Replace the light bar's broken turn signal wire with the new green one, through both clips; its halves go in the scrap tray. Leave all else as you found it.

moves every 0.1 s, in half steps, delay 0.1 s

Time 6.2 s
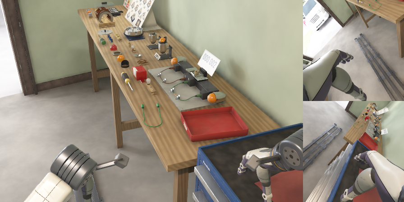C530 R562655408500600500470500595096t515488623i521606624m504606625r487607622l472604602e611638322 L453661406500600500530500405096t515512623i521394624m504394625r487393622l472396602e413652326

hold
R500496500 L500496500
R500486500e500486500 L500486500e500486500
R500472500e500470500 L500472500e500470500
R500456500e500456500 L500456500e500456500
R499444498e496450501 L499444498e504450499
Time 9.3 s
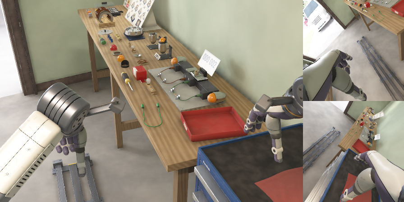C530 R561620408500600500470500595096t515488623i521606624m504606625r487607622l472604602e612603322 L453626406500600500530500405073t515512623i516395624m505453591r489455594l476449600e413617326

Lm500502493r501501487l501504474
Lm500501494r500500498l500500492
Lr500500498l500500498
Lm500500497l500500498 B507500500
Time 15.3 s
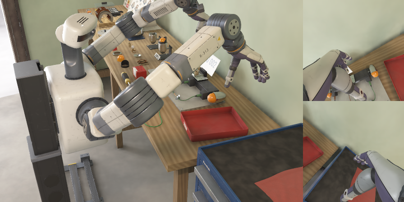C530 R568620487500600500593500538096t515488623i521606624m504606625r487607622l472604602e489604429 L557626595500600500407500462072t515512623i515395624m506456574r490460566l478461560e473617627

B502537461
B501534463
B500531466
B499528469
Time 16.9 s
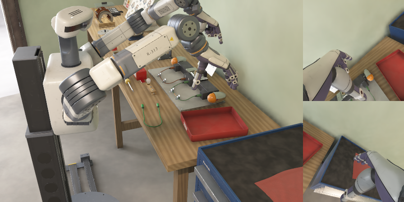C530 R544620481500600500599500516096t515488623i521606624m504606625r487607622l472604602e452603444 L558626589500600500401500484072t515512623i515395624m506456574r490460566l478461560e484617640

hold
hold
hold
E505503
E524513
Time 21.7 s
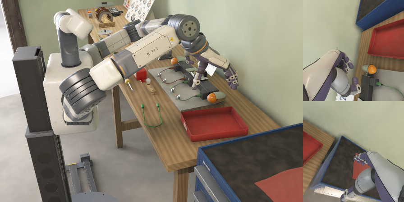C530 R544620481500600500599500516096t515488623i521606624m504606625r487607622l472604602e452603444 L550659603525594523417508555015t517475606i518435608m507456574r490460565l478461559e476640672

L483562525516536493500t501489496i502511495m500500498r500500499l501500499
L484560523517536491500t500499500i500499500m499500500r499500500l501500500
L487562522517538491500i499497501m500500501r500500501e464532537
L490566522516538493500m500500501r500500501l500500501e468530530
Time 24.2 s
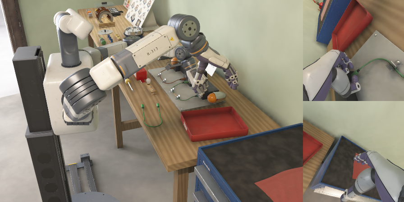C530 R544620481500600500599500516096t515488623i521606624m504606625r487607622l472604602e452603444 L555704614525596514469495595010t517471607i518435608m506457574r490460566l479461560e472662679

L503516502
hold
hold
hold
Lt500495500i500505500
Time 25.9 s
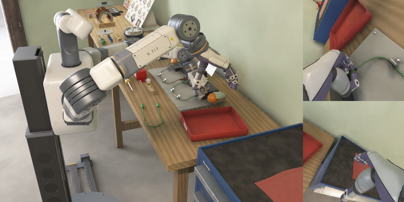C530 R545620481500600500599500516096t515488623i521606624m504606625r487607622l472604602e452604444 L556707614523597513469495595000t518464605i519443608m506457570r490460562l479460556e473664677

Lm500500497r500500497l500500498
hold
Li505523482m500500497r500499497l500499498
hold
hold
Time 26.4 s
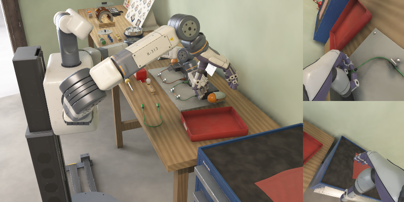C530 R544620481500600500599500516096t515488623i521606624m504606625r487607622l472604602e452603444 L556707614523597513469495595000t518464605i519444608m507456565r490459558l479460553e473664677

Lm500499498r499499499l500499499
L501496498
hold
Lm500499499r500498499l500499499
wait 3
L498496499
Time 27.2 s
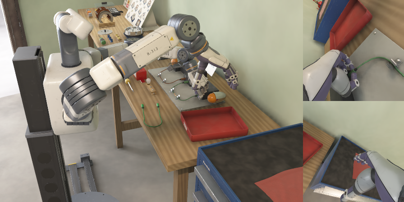C530 R544620481500600500599500516096t515488623i521606624m504606625r487607622l472604602e452604444 L556706614523597513469495595000t518464606i519444608m507455562r490457556l478458551e473664677

L495496497
L491496495
L484494491e493488508
L479494488500500500500e493488508
L473494487
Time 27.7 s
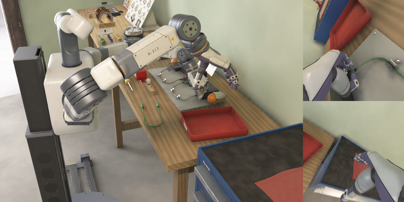C530 R545620482500600500599500516096t515488623i521606624m504606625r487607622l472604602e452604444 L556706614523596513469495595000t516464606i519444608m507455562r490457556l478458551e473663678

L470496485
hold
L490500497
hold
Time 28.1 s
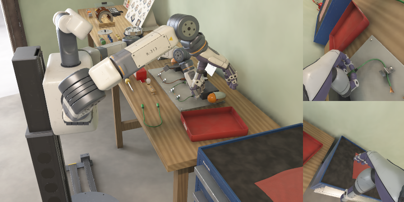C530 R544620481500600500599500516096t515488623i521606624m504606625r487607622l472604602e452603444 L551705611523596512469495595000t517464606i519444608m507455562r490457556l478458551e472662679

hold
hold
hold
hold
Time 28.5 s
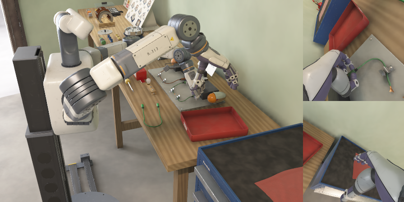C530 R545620481500600500599500516096t515488623i521606624m504606625r487607622l472604602e452603444 L551706612523597513469495595000t517464606i519444608m507455562r490457556l478458551e471662679

hold
hold
L497500501
Lt504478486i505523481
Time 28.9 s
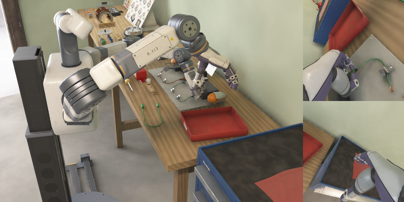C530 R545620481500600500599500516096t515488623i521606624m504606625r487607622l472604602e452603444 L551706612523597513469495595000t517464606i519444608m507455562r490457556l478458551e471662679

hold
hold
L497484498501500498500
L489462496500500496500t504481488i505522483
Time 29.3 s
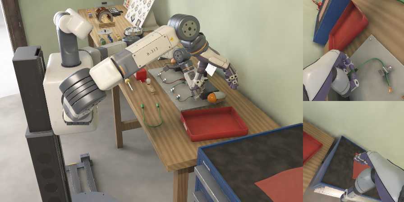C530 R544620481500600500599500516096t515488623i521606624m504606625r487607622l472604602e452603444 L551706612523597513469495595000t517464606i519444608m507455562r490457556l478458551e471662679

L481432493501500491500t504482489i505520484
L475414488500500488500t503483490i504519485
L483410465500502488500t503484491i505518486
L498418441500504488500i504518487
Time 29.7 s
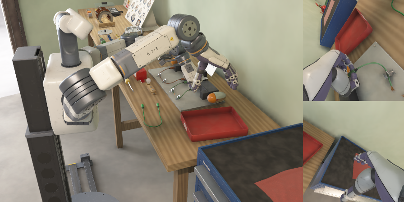C530 R544620481500600500599500516096t515488623i521606624m504606625r487607622l472604602e452603444 L548693610529595513469497595000t517464606i519444608m507455562r490457556l478458551e469658681

L520448414502506489500t502485492e545468455
L537476397502508489500i504517487e557478438
L547496391501508491500e567490421
L549500392500508493500t503486493e562496418
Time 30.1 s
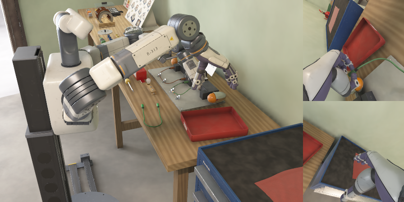C530 R544620481500600500599500516096t515488623i521606624m504606625r487607622l472604602e452603444 L552684594536593512473498596000t517464606i519444608m507455562r490457556l478458551e476653674

L548500389500508493500e558498413
L548500389501508491500e554496407
L547500391501508491500e549498404
L548506394501508491500e544500401
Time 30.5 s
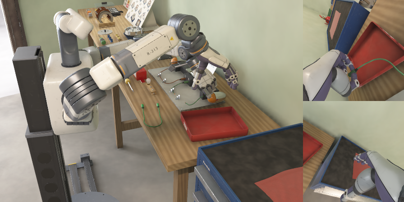C530 R544620481500600500599500516096t515488623i521606624m504606625r487607622l472604602e452603444 L561684573540591510477499597000t518464606i519444608m507455562r490457556l478458551e488652657

L548522398500508493500e536508403
L545544408500508493500
L537574436500506493500
L526596467
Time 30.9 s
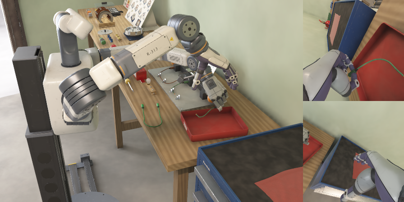C530 R544620481500600500599500516096t515488623i521606624m504606625r487607622l472604602e452603444 L570689554545589508483500598000t518464606i519444608m507455562r490457556l478458551e495653639

L516600493
L508588502
L505562503e497528501
L502544501
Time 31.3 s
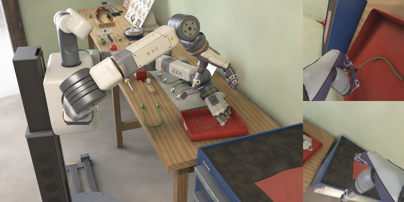C530 R544620482500600500599500516096t515488623i521606624m504606625r487607622l472604602e452603444 L573706552546588508483500599000t518464606i519444608m507455562r490457556l478458551e496663634

L500520500
hold
hold
hold
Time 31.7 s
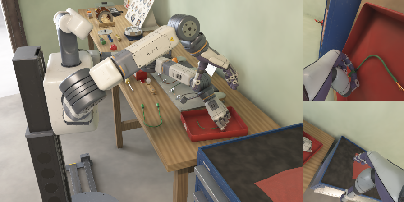C530 R544620481500600500599500516096t515488623i521606624m504606625r487607622l472604602e452603444 L573710552546588508483500599000t518465606i519444608m507455562r490457556l478458551e496665634

hold
hold
hold
L502500501
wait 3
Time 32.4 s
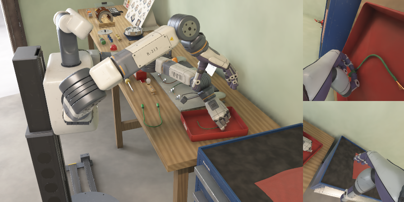C530 R544620481500600500599500516096t515488623i521606624m504606625r487607622l472604602e452603444 L574710552546588508483500599000t518465606i519444608m507455562r490457556l478458551e496665634

Lt501491496i502511493
Lt500499499i500502499
Lt500502500i499498500
Lt500504501i499496500
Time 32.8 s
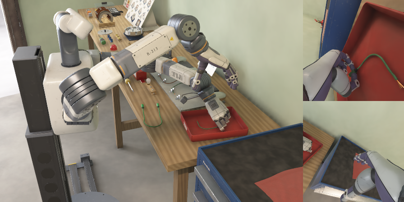C530 R544620481500600500599500516096t515488623i521606624m504606625r487607622l472604602e452603444 L574710552546588508483500599001t518465606i520444608m507455562r490457556l478458551e496665634

Lt500507500i499492499m500501502r500501501l500501501
Lt500508500i499492499m500501506r500501502l501502504
Lt500502500i499495500r500502506l500501503
Lm500500506r500501504l501502505
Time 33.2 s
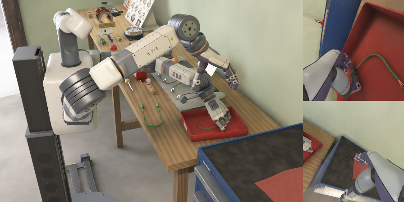C530 R544620481500600500599500516096t515488623i521606624m504606625r487607622l472604602e452603444 L574710552546588508483500599012t518472606i518436608m507456565r490458557l478459552e496666634

Lm500500506r500501507l500500503
Li500501500r500501505l500500503
L502492501m500501503r500501503l500500502
L500476500r500500502
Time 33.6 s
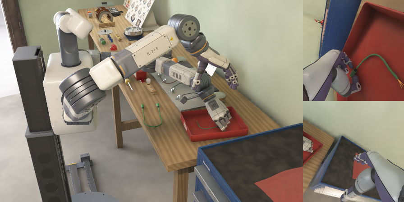C530 R544620481500600500599500516096t515488623i521606624m504606625r487607622l472604602e452603444 L574710552546588508483500599012t518472606i518434608m507456572r490459564l478460557e496666634

L501454503m500500501r500500501
L496430507l501500501
L492420525503500499500
L481430556505498499500
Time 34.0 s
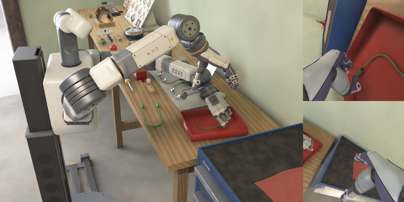C530 R544620481500600500599500516096t515488623i521606624m504606625r487607622l472604602e452603444 L574703553546588508483500599011t518471606i518435608m507456574r490460566l478460558e496662634

L472456588510496499500l500501501e477466579
L465482607510496499500e468472595
Re500500500 L462496612512496500500e463484594
L462504612511496502500e458496591
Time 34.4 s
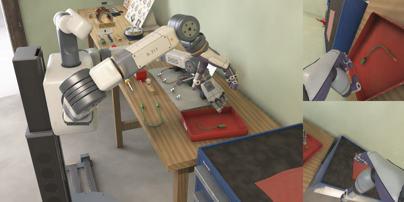C530 R544620481500600500599500516096t515488623i521606624m504606625r487607622l472604602e452604444 L569693567547587513481495598011t518471606i518435608m507456574r490460566l479461560e493655647

L463504611512494500500e454494587
L463508611512496500500e448494585
L463506611512496500500
L463504611512496500500
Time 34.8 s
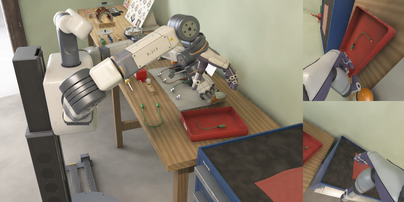C530 R544620481500600500599500516096t515488623i521606624m504606625r487607622l472604602e452604444 L562694588547586521478488597011t518471606i518435608m507456574r490460566l478461560e484654664

L462506612512494500500
L463504611512496500500
L462506612512496500500e431498566
L463504611510496499500e430496561
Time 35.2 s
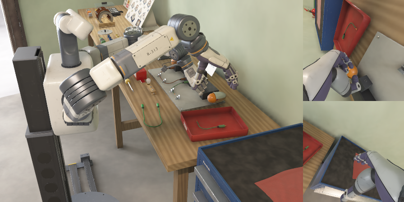C530 R544620481500600500599500516096t515488623i521606624m504606625r487607622l472604602e452604444 L555695610547584528476482595011t518471606i518435608m507456574r490460566l478461560e473655678

L463506611510494499500e428494555
L463506611512494500500
L464504609512496500500
L467502601512496500500
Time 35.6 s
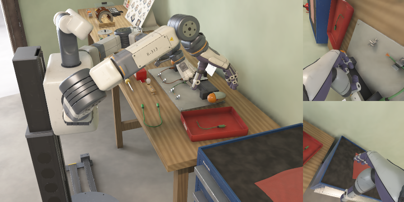C530 R544620481500600500599500516096t515488623i521606624m504606625r487607622l472604602e452604444 L548696631547581535472475593011t518471606i518435608m507456574r490460566l478461560e459654689

L471504585509496501500
L480502562507498500500
L487502539
L494500518
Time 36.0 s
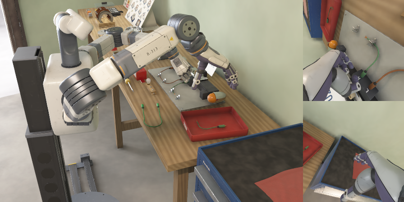C530 R544620481500600500599500516096t515488623i521606624m504606625r487607622l472604602e452604444 L542696647546579541471470591011t518471606i518435608m507456574r490460566l478461560e448655695

L499500506
hold
hold
L504508500496498502500
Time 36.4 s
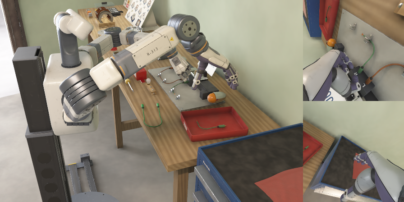C530 R544620481500600500599500516096t515488623i521606624m504606625r487607622l472604602e452604444 L541696650547578542471469591011t518471606i518435608m507456574r490460566l478461560e446655696

L508518502492496507500
L513534505486494513500
L515542506483494513500
L515542506487496511500
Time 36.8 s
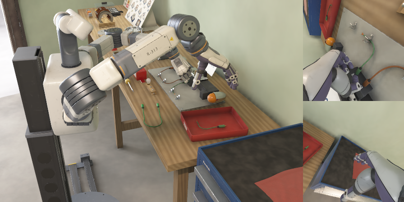C530 R544620481500600500599500516096t515488623i521606624m504606625r487607622l472604602e452604444 L543700651541583538470473591011t518471606i518435608m507456574r490460566l478461560e447656695

L510534503e505504499
L504520500e504500498
hold
hold
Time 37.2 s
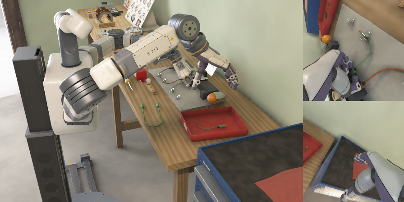C530 R544620481500600500599500516096t515488623i521606624m504606625r487607622l472604602e452603444 L544706651538586535470476592011t518471606i518435608m507456574r490460566l478461560e449658695

hold
Lt500495500i501505500
hold
Li500505500
Li500505500
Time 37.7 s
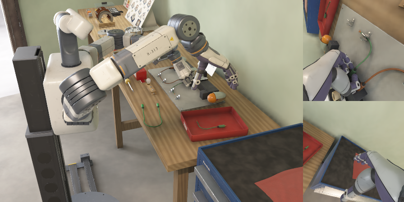C530 R544620481500600500599500516096t515488623i521606624m504606625r487607622l472604602e452603444 L544706651538586535469476592005t518467607i518439608m507456574r490460566l478461560e449658695

Lt499499500i500505500
Lt499498500i500501500
Lt501493496i502508495m500500499r500500499l501500499
Lt502484490i504516489m500500497r500500497l501500497
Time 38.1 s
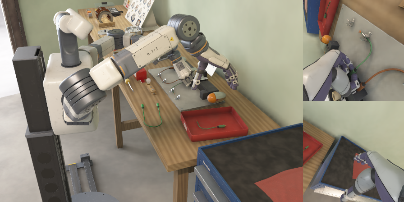C530 R544620481500600500599500516096t515488623i521606624m504606625r487607622l472604602e452603444 L544706651538586535469476592002t517466607i518442609m507456574r490460566l478461560e449658695

Lt503478484i505522483
Lt503479485m500500497r500500497l501500497
Lt503477485i505524483m500500497r500500497l501500497
Lm500500497r500500497
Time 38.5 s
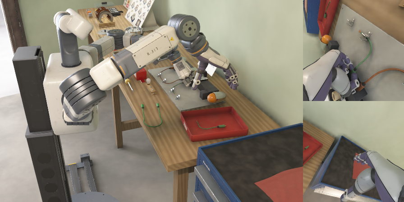C530 R544620481500600500599500516096t515488623i521606624m504606625r487607622l472604602e452603444 L544706651538586535470476592000t518464606i519442608m507456571r490460563l479461556e449658695

Li505524482m500500497r500500497l500500498
Lt503477484m500500497r500500497l500500498
hold
L499498502m500500497r500499498l500499498
L496498500
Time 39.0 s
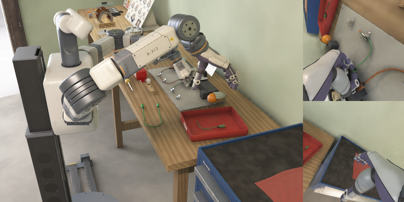C530 R544620481500600500599500516096t515488623i521606624m504606625r487607622l472604602e452603444 L544706651538586535470476592000t518464606i519443609m507456566r490460559l479461553e449658695

L492498498
L487496495i505524481m500499498r499499499l500499499
L482496492
L477496489
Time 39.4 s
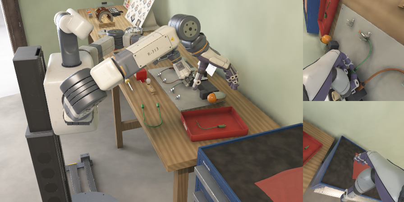C530 R545620481500600500599500516096t515488623i521606624m504606625r487607622l472604602e452603444 L544706651538586535469476592000t517464606i519443609m507456564r490459558l479460552e449658695

L473496487r500499499l500499500
L477496489498500499500
hold
L500502500
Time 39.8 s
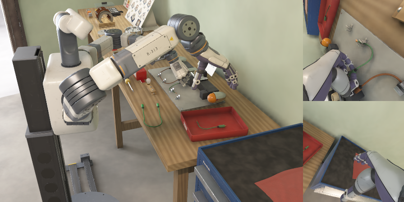C530 R544620481500600500599500516096t515488623i521606624m504606625r487607622l472604602e452603444 L540705649538586535469476592000t517464606i519444609m507455563r490458556l478458551e446658696

hold
hold
hold
hold
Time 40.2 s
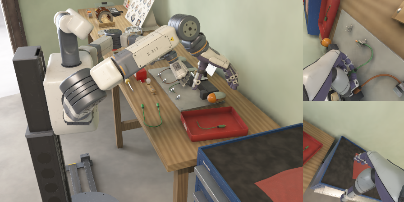C530 R545620481500600500599500516096t515488623i521606624m504606625r487607622l472604602e452603444 L540706649538586534469477592000t517464606i519444609m507455563r490458556l478458551e446658696

L495482497t505479486i505522481r500499499
L489460496496500500500t505481488i505521483
L479428492492500498500t504482489i504519485
L474410485490500497500t504483490i504518486
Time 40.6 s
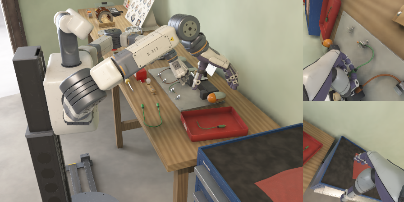C530 R545620481500600500599500516096t515488623i521606624m504606625r487607622l472604602e452603444 L539704649538586534469477592000t517464606i519444609m507455563r490457556l478458551e445657696

L485408461490502497500t503484490e501468498
L505420436490504497500t503484491i504517487e529470487
L532450410491504499500t503485491
L551480398493506500500i504516488
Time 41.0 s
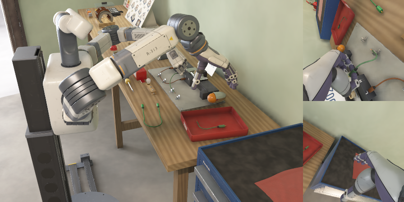C530 R544620482500600500599500516096t515488623i521606624m504606625r487607622l472604602e452604444 L536686642541587527470484594000t518465606i519444608m507455563r490457556l478458551e445652696

L559498391494506499500t502485492
L560502389495506497500
L559500391493506496500e585492438
L559500391494506499500e580492434
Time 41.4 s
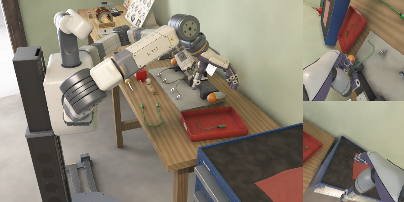C530 R545620481500600500599500516096t515488623i521606624m504606625r487607622l472604602e452604444 L546684622542588522473489596000t520465606i519444608m507455563r490457556l478458551e461651687

L559500391494506499500e576492429
L558500388494506499500e572498424
L559500391493508496500e572500417
L559500391493508496500e564502415
